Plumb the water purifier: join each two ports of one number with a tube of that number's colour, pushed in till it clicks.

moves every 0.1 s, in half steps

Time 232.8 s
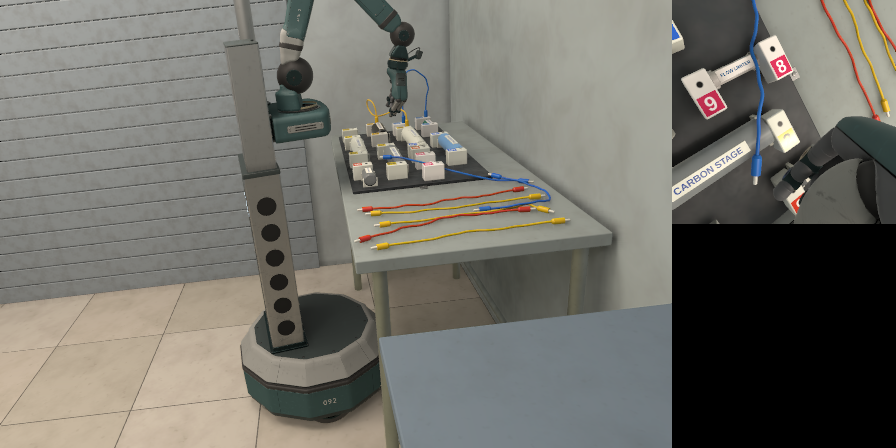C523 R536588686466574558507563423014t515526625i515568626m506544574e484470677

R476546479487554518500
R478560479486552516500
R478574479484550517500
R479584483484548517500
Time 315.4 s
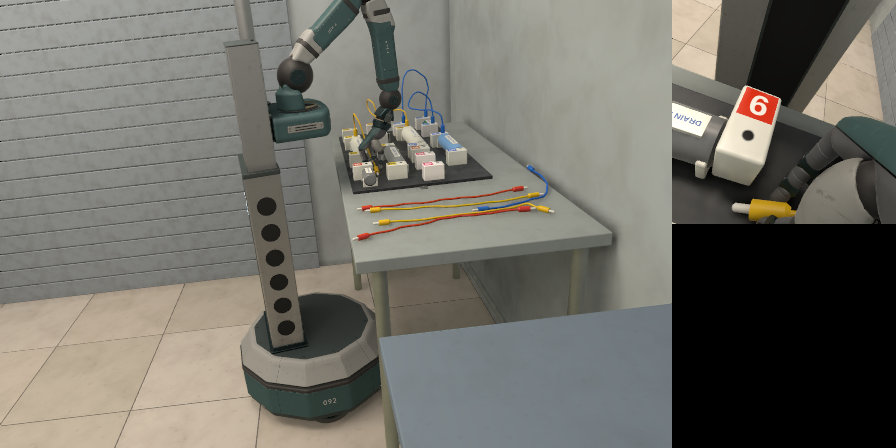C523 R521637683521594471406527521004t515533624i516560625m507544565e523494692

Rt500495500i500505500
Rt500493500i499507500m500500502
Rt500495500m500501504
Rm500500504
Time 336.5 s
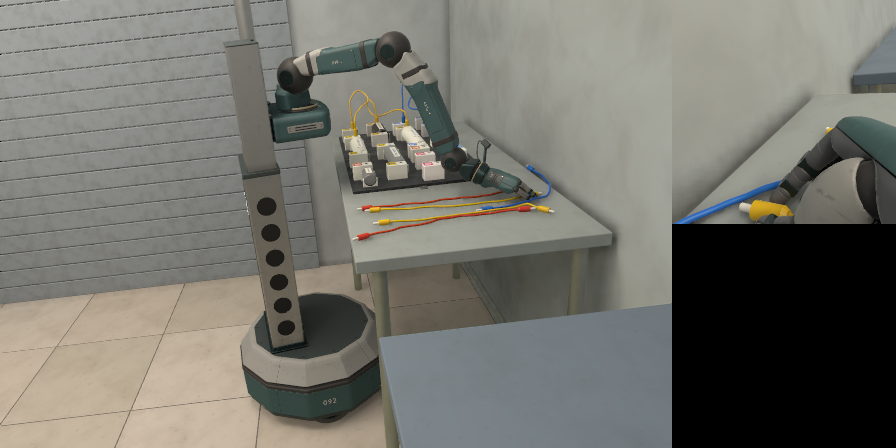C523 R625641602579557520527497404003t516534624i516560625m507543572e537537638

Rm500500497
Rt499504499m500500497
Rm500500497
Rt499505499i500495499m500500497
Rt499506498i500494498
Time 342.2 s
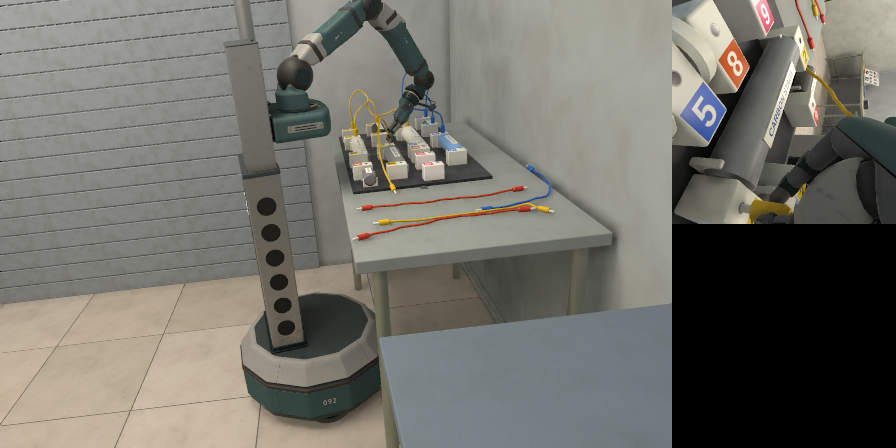C523 R538620727444580522466502406003t517535624i516560626m507545563e525507714

R502506502496502501500t501506498i501492497
Rt501508498i501490497
Rt501509497i501489496
Rt502511497i502488496m500500499
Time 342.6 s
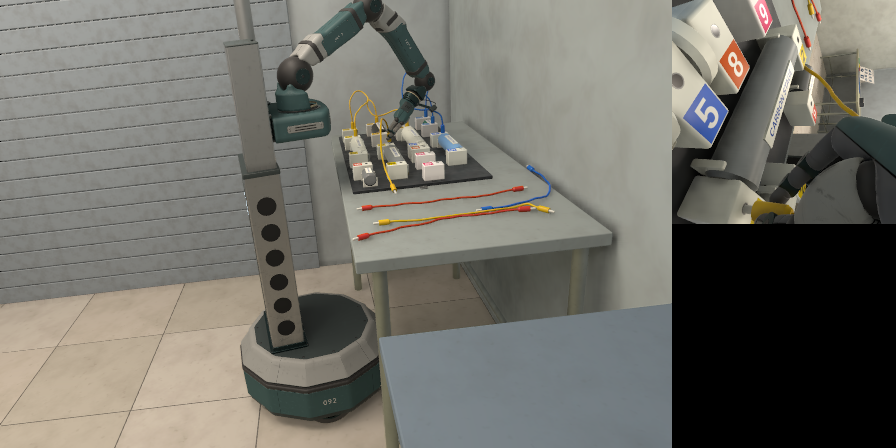C523 R538621727444580521465501406002t517535624i516559625m507545563e525508714

Rt502513496i503486495
R502502502492504503500t502522491i504477490m499500500
R505504505481508507500t503529487i505471485
R505508507481508507500i504470485
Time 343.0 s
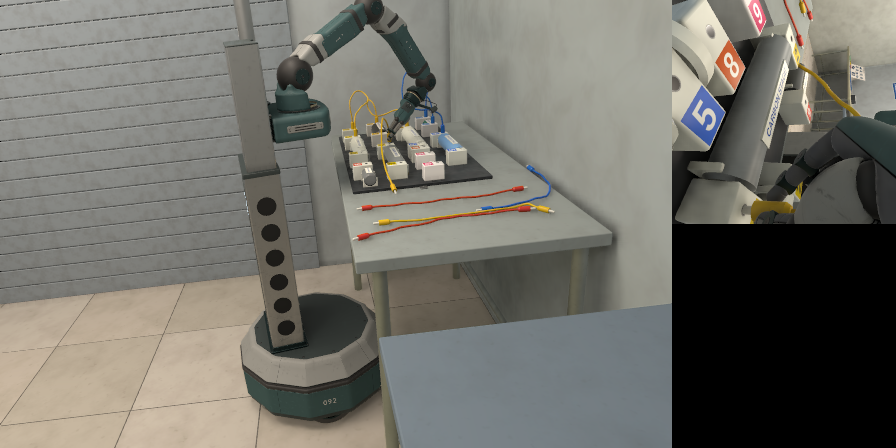C523 R538621727443580518463494407000t516537623i519558625m506545563e526511715

R503512504
R500516500t506527487
R500518498
R500520500
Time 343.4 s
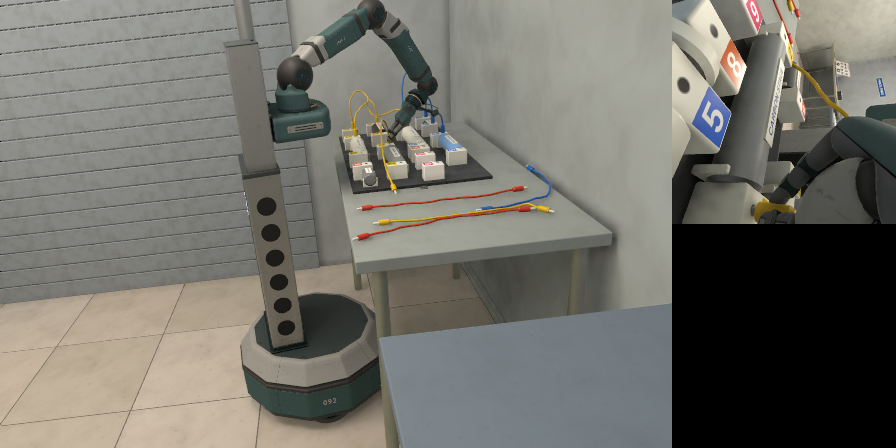C523 R539623727442580516461490408000t516538623i516559625m506545563e528514716

R500522500
Rt504527487
R498514500
hold
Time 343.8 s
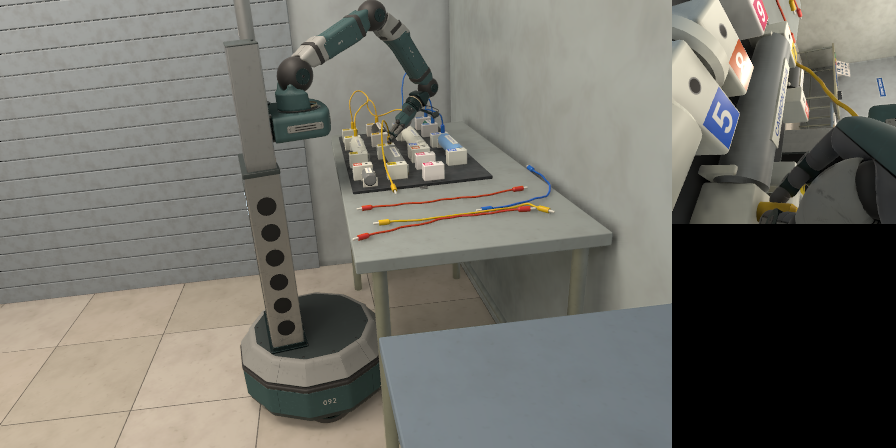C523 R539624727442580516461490408000t515539623i516560625m506545563e528516717

hold
R498504500
R498496500
hold
R500498500t502520492i504476490
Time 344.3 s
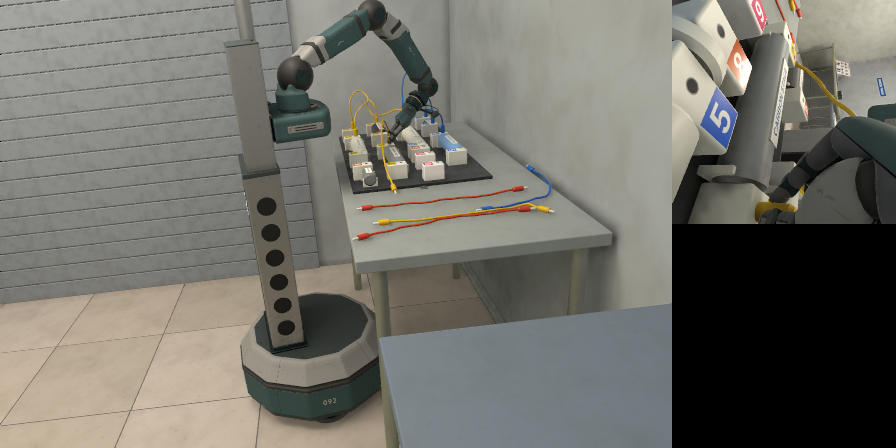C523 R539624727442580516461490408000t515539623i516559625m506545563e528515717

Rt500507498i501492498
Rt499499500i499501500
Rt499497500i498503500
Rt500495499i499504499
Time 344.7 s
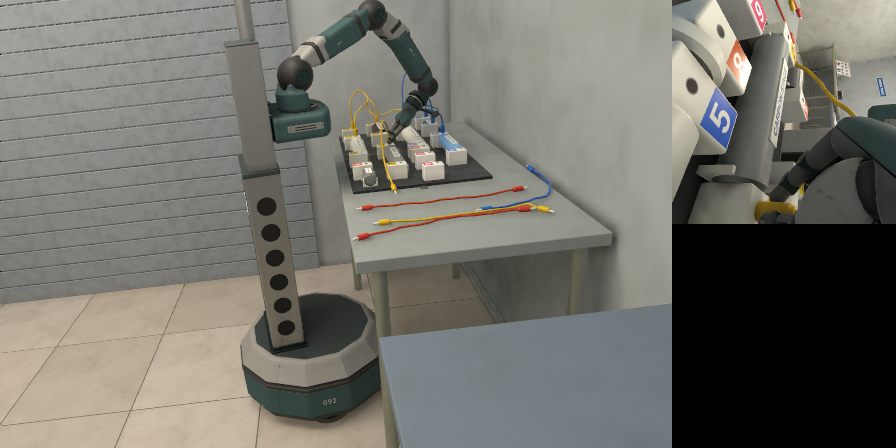C523 R539624727442580516461490408002t515537623i516562626m506545563e528515717

Rt500490500i499507499m500500502
Rt500491501m500499507
Ri499502500m500499505
Rm500498505
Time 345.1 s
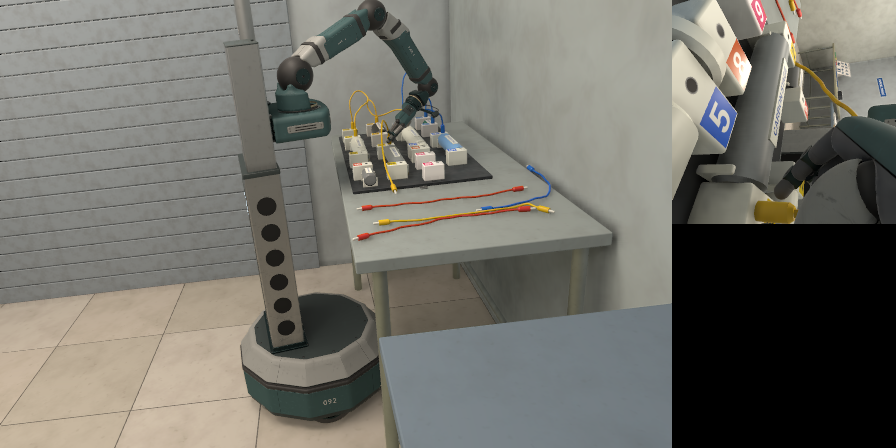C523 R539623727442580516461490408014t515527624i515569625m506544568e528515717

Rt500499501m500499504
hold
Ri500499500
Rm500501502
hold
Rm500501502
R502498498
R517484493500504500500
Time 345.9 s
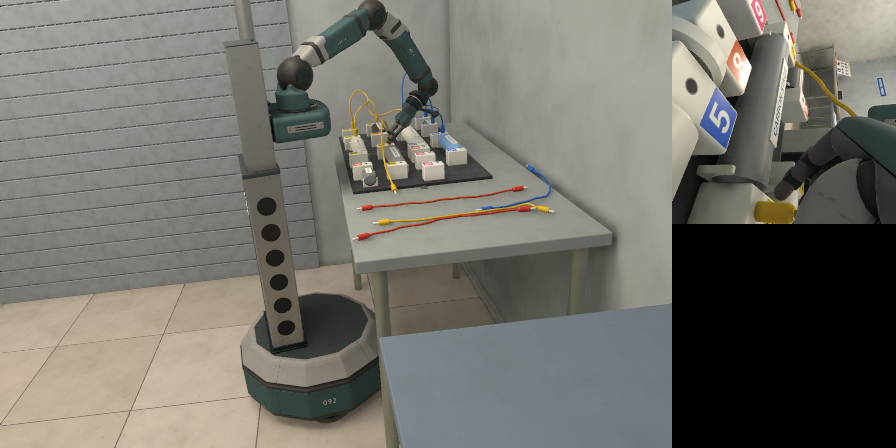C523 R539623727442580516461490408014t515526625i515568625m506543574e528515716

R537464490500508500500
R551432490500510500500
R558406493502508500500
R563394486510506498500
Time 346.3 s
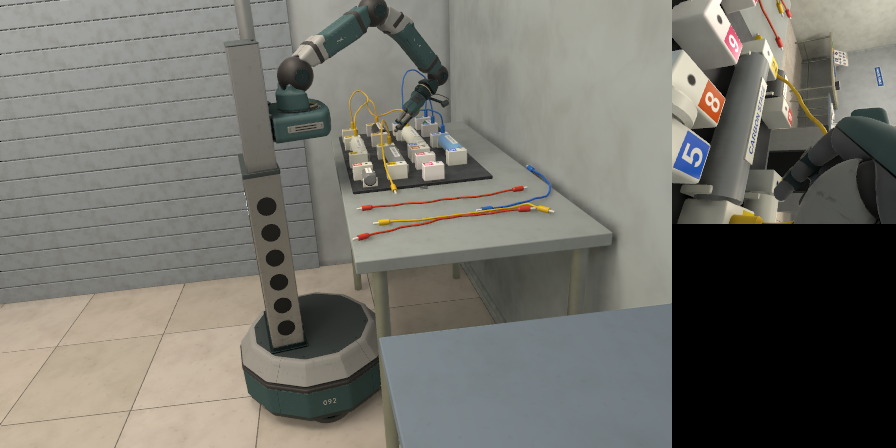C523 R549611726443580520456491411014t515526625i515568625m506543574e529511711

R561402474520502499500i500499500
R539434455534494499500
R511468440548484494500
R491492433553478491500
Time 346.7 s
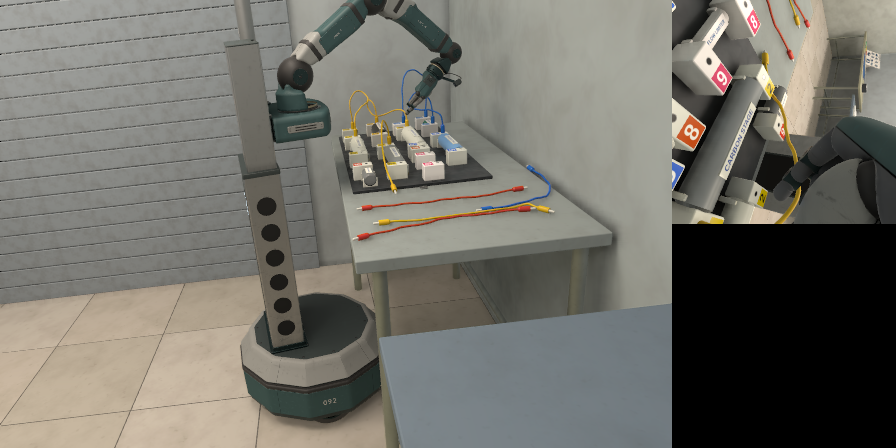C523 R557597718444575535459512410014t515526625i515568625m506543574e526501700

R483500432553474487500
R483502434548472484500
R482502436546468482500
R482500436543466479500
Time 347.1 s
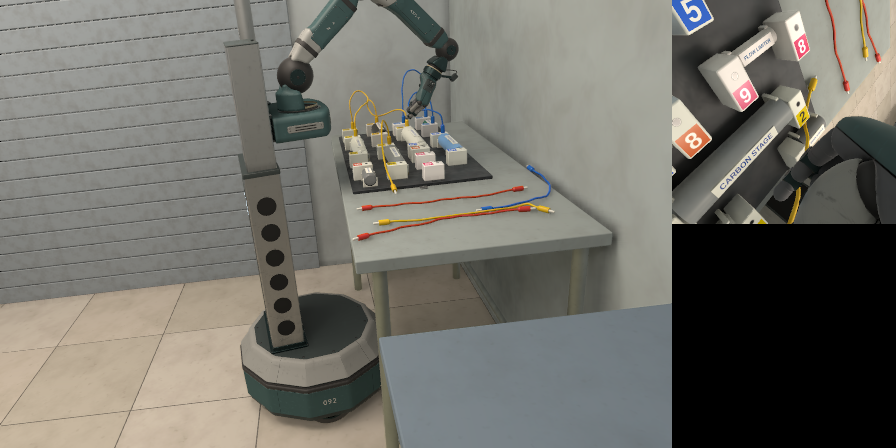C523 R554596704442565550480547414014t515526625i515567625m506543574e519490688

R482500436541464477500
R482500436538460474500
R482500436534458472500
R482500436528458471500
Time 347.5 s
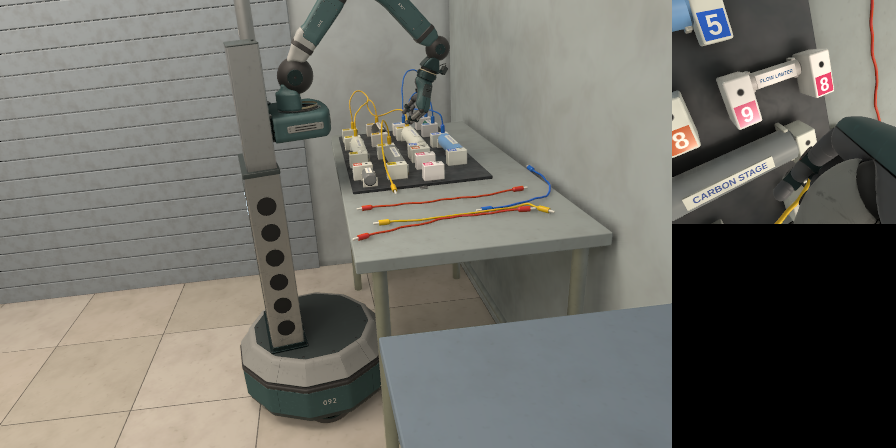C523 R550596690440561551512570429014t515526625i515567625m506543574e510482679

R482498436524456470500
R482498438519452469500
R482498438515450467500
R480502440509450468500
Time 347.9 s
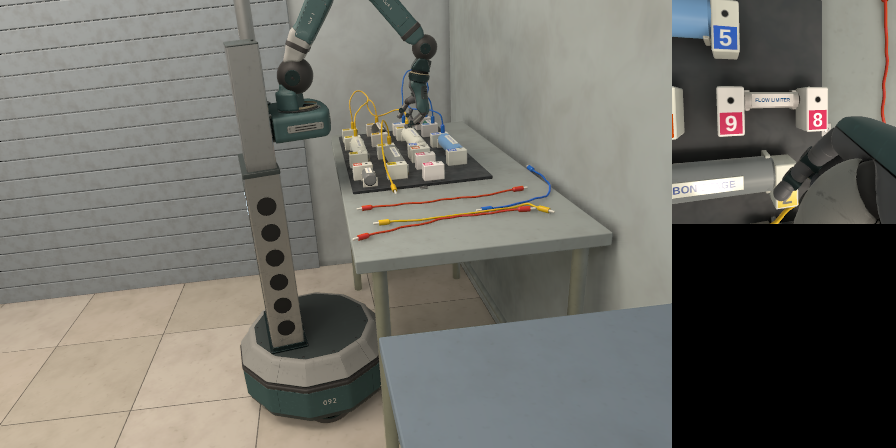C523 R546596675439568540548572450014t515526625i515567625m506543574e500476672

R480506440505450469500
R480514440501448469500
R480522440495448470500
R480532440492448473500
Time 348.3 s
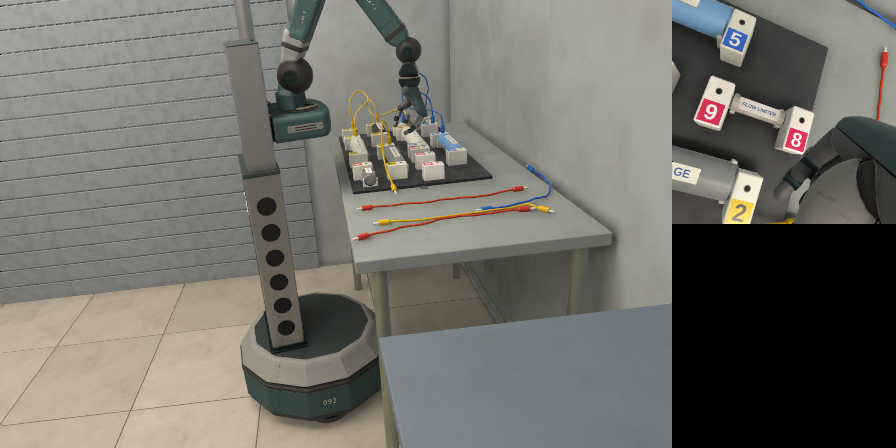C523 R542599662444581520576559473014t515526625i515567625m506543574e493473669

R478544441488448474500
R479560443484452476500
R479572447482456479500
R482580452481460483500
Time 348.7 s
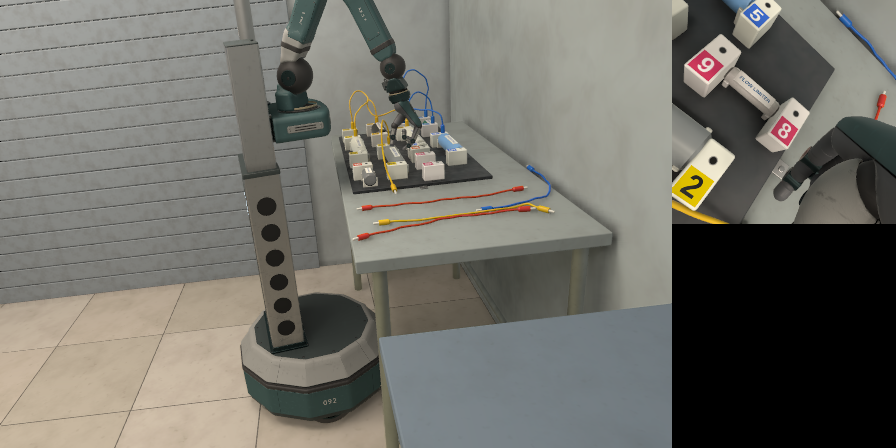C523 R539611650456590494590544497014t515526625i515567625m506543574e495474665

R485582456481466485500
R486578462482470489500
R487568468484474490500
R491540479489484494500
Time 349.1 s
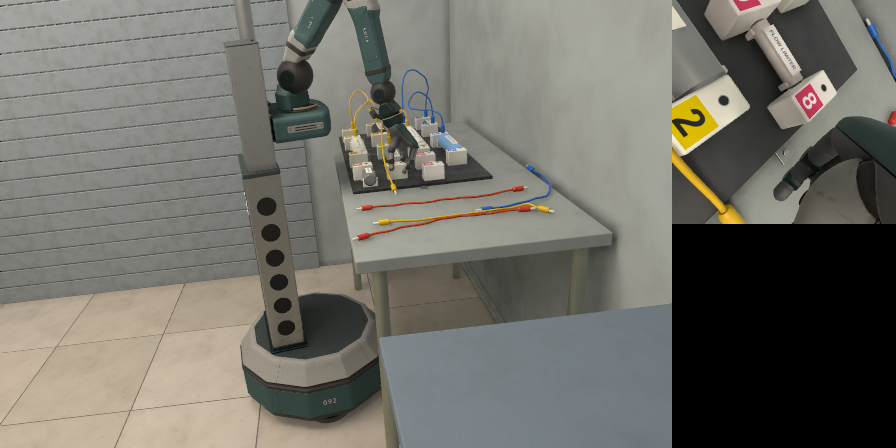C523 R536627641467591474592537512014t515526625i515567625m506543574e508483656

hold
R500500498
R500500500
R500504500
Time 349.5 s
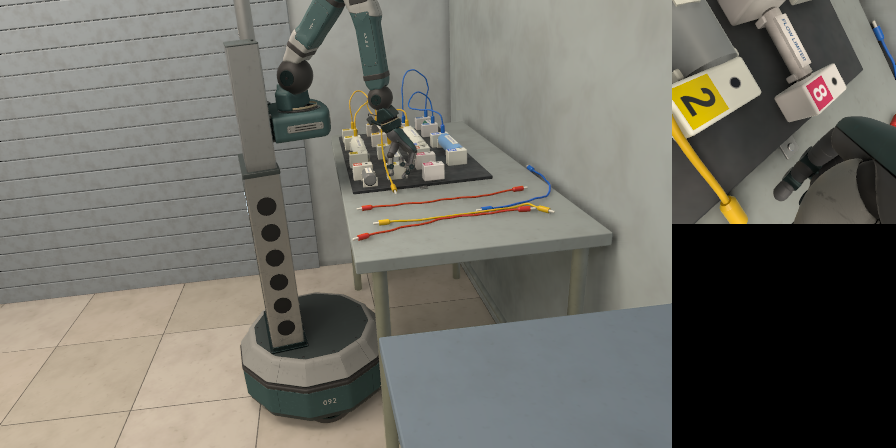C523 R536629640470591471592536514014t515526625i515567625m506543574e509484655

R496516501
R492530501
R488538502500502500500
R488534504
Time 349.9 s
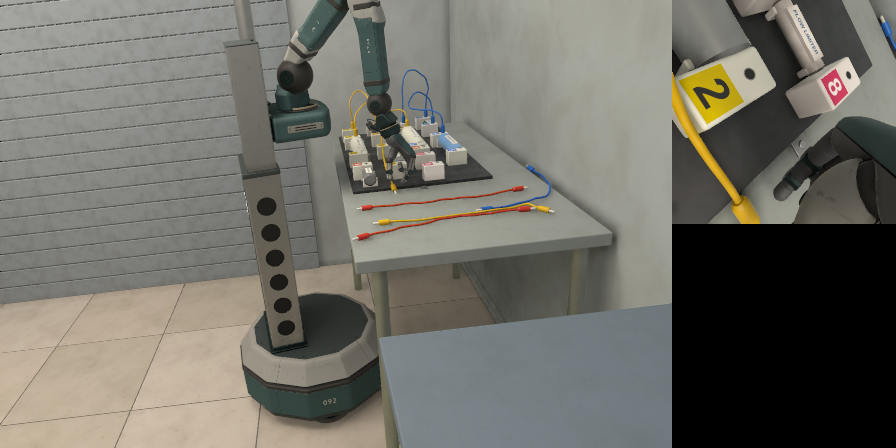C523 R534634640469591472592536514014t515526625i515567625m506543574e514488653

R489526506500500500500
R491520508t500501500i500498500
R493514505t501505499i501496499
R496508503t500503500i500497500
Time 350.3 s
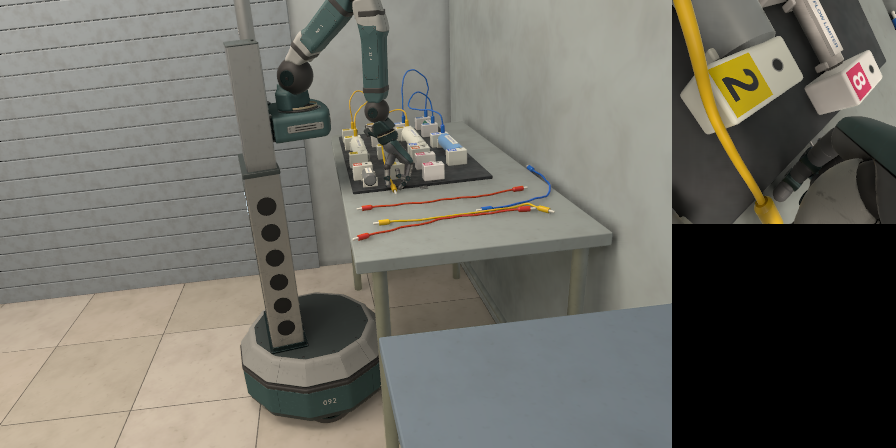C523 R533639642469591472592535514012t515528624i515566625m506543574e517492651

R498504500t500504499i500497499
R500504502t500500501i500499500
Rt500503500i500498500
R500500500t501506498i501495499m500500497
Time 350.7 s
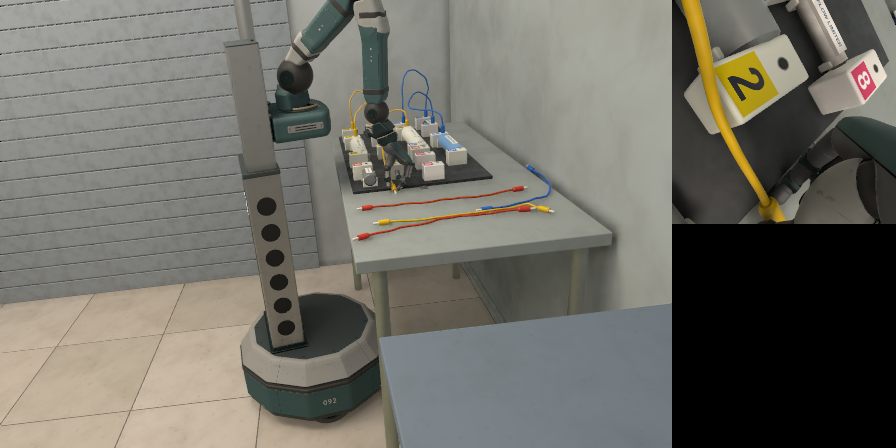C523 R532639642469591472592535514007t515531625i516562625m506543574e518493651

R498500500t501510497i501492498
Rt501509498i501492498m500500497
R500500500t500507498m500500497
Rm500500497
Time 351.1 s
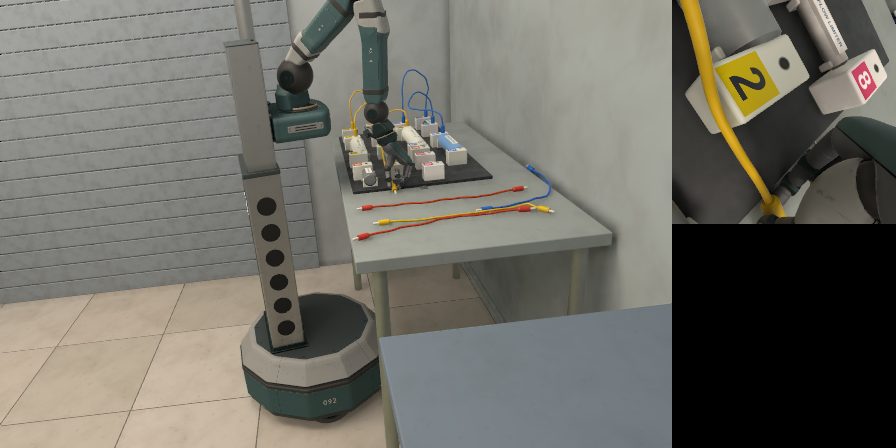C523 R532639642469591472592535514002t515535623i516560624m506543570e518493651

Rt501507498i501493498m500500497
Rm500500497
Rm500500497
hold
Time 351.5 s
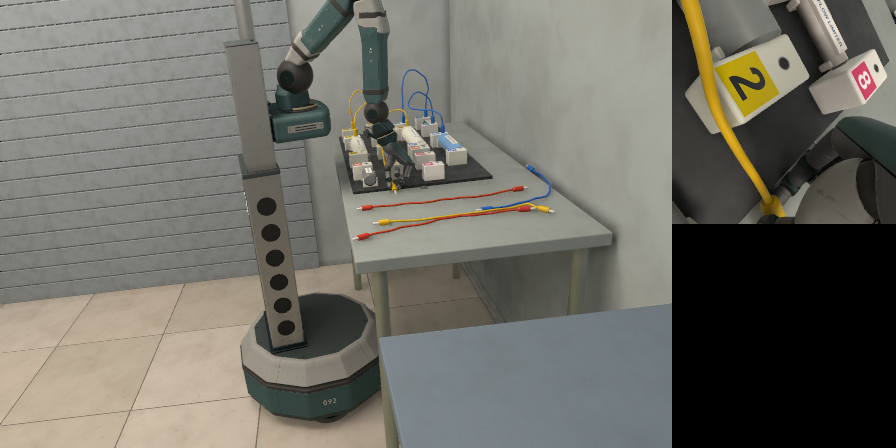C523 R532639642469591472592535514002t515535623i516560624m506544566e518493651

Ri501492498m500500497
hold
hold
R508480497t501510497i501490497m500501499
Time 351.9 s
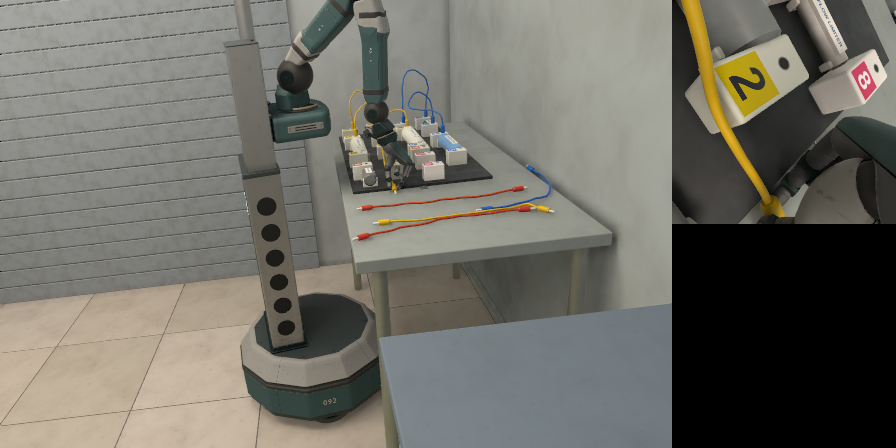C523 R532639642469591472592535514002t515535623i516559625m506544563e518493651

R515454494t502514496i502487495
R527424502501502496500i502486495
R536402512503504493500t502515495
R538386524503504491500
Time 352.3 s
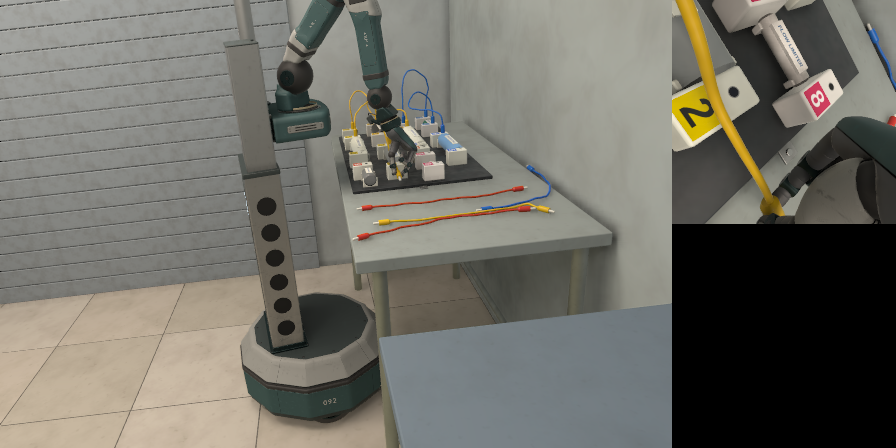C523 R537626642471592473594533513002t516535624i516559625m506545563e507482658

R534376535505504491500
R527374542505504491500
R520374547507504491500
R511378555507502491500
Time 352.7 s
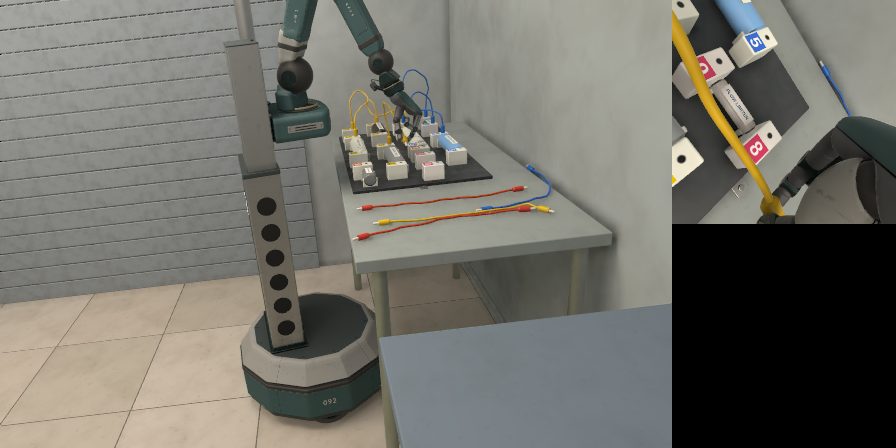C523 R543600650477594476596526511002t516535624i516559625m506545563e481469671

R502382564509502491500
R500388577510502488500
R502398591514502486500
R515416603516500485500
